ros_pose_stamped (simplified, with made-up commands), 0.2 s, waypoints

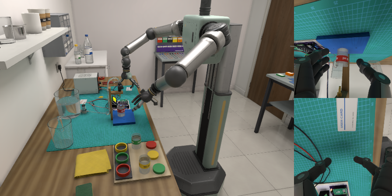R 513 -399 57, 0 0 -100, -100 7 0, 54, tips 0 -38 139, 23 100 131, 0 34 140, -23 100 131. L 491 36 95, 69 -18 -70, 24 97 -1, 69, tips 0 44 145, 23 -42 146, 0 -43 147, -23 -43 146. Base. Camera 613 1211 710, -16 -89 -42, -99 17 1
right_pose: {position: {x: 0.5133, y: -0.3988, z: 0.0574}, orientation: {x: -0.682, y: 0.732, z: 0.001, w: 0.001}}
right_gripper: {position: 0.0539}
right_thumb: {thumb_x: 0.0000, thumb_y: -0.0379, thumb_z: 0.1394}
right_index: {index_x: 0.0230, index_y: 0.1000, index_z: 0.1311}
right_middle: {middle_x: 0.0000, middle_y: 0.0338, middle_z: 0.1400}
right_ring: {ring_x: -0.0230, ring_y: 0.1003, ring_z: 0.1312}
left_pose: {position: {x: 0.4914, y: 0.0360, z: 0.0952}, orientation: {x: 0.111, y: 0.916, z: -0.050, w: 0.382}}
left_gripper: {position: 0.0691}
left_thumb: {thumb_x: 0.0000, thumb_y: 0.0440, thumb_z: 0.1450}
left_index: {index_x: 0.0230, index_y: -0.0424, index_z: 0.1464}
left_middle: {middle_x: 0.0000, middle_y: -0.0428, middle_z: 0.1466}
left_ring: {ring_x: -0.0230, ring_y: -0.0427, ring_z: 0.1463}
base: {forward: 0.0000, left: 0.0000, turn_left: 0.000}

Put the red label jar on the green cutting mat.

right_pose: {position: {x: 0.4989, y: -0.4517, z: 0.0490}, orientation: {x: -0.672, y: 0.740, z: -0.002, w: -0.001}}
right_gripper: {position: 0.0519}
right_thumb: {thumb_x: 0.0000, thumb_y: -0.0359, thumb_z: 0.1394}
right_index: {index_x: 0.0230, index_y: 0.0990, index_z: 0.1321}
right_middle: {middle_x: 0.0000, middle_y: 0.0308, middle_z: 0.1391}
right_ring: {ring_x: -0.0230, ring_y: 0.0993, ring_z: 0.1322}
left_pose: {position: {x: 0.4917, y: 0.0363, z: 0.0949}, orientation: {x: 0.111, y: 0.916, z: -0.050, w: 0.382}}
left_gripper: {position: 0.0693}
left_thumb: {thumb_x: 0.0000, thumb_y: 0.0441, thumb_z: 0.1450}
left_index: {index_x: 0.0230, index_y: -0.0419, index_z: 0.1463}
left_middle: {middle_x: 0.0000, middle_y: -0.0432, middle_z: 0.1470}
left_ring: {ring_x: -0.0230, ring_y: -0.0425, ring_z: 0.1463}
base: {forward: 0.0000, left: 0.0001, turn_left: 0.000}
